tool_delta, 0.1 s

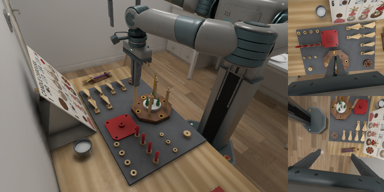R -83 278 953, 1 100 0, -88 0 -47, 128. L -11 420 617, -1 100 -1, -57 0 82, 6. Base. Camera 622, 4 62 78, 100 -6 0

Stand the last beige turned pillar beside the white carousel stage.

R500500500 L456532508499500506494 B500500500
